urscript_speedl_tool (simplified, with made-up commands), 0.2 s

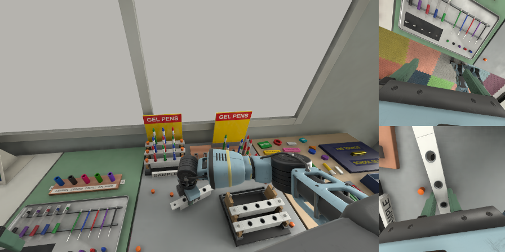R -4 627 322, 0 100 0, 45 0 -89, 27. L -447 411 89, -1 100 0, 96 1 27, 110. Base. Head -16 36. Camera 648, 0 59 81, 100 0 0

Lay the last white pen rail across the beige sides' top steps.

right: speedl(in_tool([0.000, 0.000, -0.074, 0.00, 0.00, 0.00]), a=5)
right: rq_move(210)
left: speedl(in_tool([0.000, 0.000, 0.000, 0.00, 0.00, 0.00]), a=5)
left: rq_move(0)
set_base([0.000, 0.000, 0.00])
set_head([0.00, 0.00])
